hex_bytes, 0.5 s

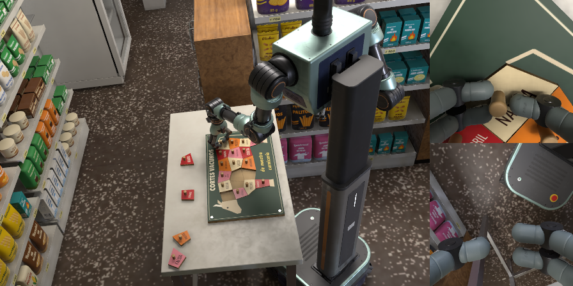R 332 1476 1607, -1 100 -6, -34 -6 -94, 18, tips 0 -18 129, 12 17 131, -12 17 130. L -156 1535 1533, 1 100 -1, 80 -1 60, 13, tips 0 16 129, 12 -14 130, -12 -14 130. Base. Camera 2375, -9 70 71, 99 12 0

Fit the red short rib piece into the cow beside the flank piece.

800800800800800800DB38008008008008008008008008007F97EE6BF800800800DC980081F7FD8007DD7FF8007EA803800800800
